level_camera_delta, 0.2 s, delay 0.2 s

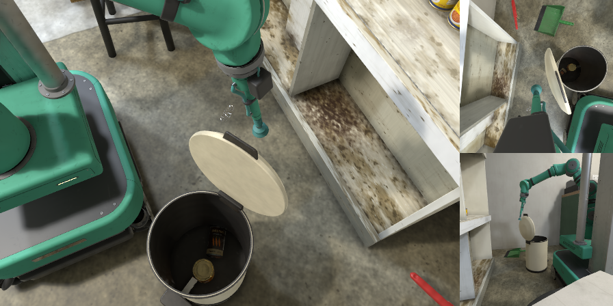R 62 611 340, 21 98 -1, -70 14 -70, 40. Camera 1173, 0 90 43, 100 0 0

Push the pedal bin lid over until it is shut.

R494499491500500500500
